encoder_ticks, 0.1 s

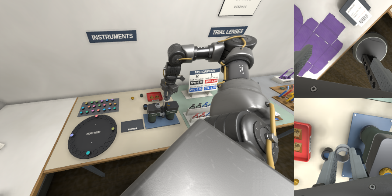R joints 122 68 -124 119 -80 7 -125, 410 -463 1002, 1 0 -100, -99 12 -1, 24. L joints -3 142 2 102 -73 50 112, 372 529 1269, 0 0 -100, 0 -100 0, 110. Torso joints 764. Base. Head -39 44. Camera 114 -52 1464, 56 -45 -70, -63 -78 0
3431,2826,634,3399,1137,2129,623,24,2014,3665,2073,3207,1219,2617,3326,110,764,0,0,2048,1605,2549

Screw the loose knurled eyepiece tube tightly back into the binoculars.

3561,2811,584,3484,1113,2203,569,0,2014,3666,2073,3206,1218,2618,3326,110,764,0,0,2048,1606,2549
